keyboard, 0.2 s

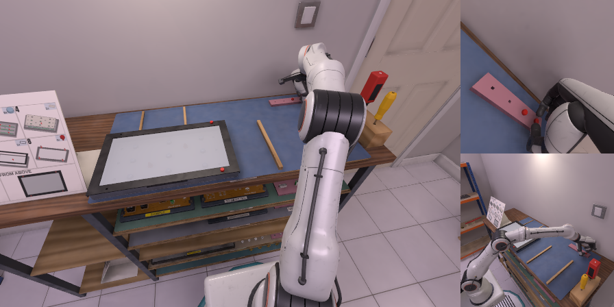R 340 514 860, 34 94 6, -6 -5 100, 6, tips 24 47 155, 25 87 157, 9 62 105, -14 57 94, -30 55 84. Base. Head -11 46. Camera 538, 0 72 70, 100 0 0

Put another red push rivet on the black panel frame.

> x6 thumb 0 4 0 index 1 -4 0
